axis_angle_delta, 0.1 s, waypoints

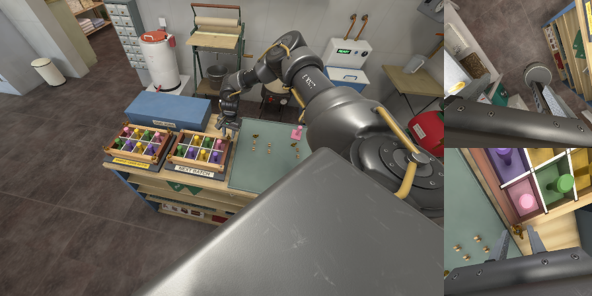R 559 -414 952, 0 1 -100, 87 48 0, 37. L 414 481 1359, 0 0 -100, 0 -100 0, 110. Base. Head -36 53. Camera 110 -44 1607, 49 -36 -80, -59 -81 0

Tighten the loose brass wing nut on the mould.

right position: 0.0 0.0 0.0; rotation: -0.11 0.12 -0.99 0.1; gripper: 0.0
left position: 0.0 0.0 0.0
base: -0.1 0.0 0.0
head: 0.4 -0.1
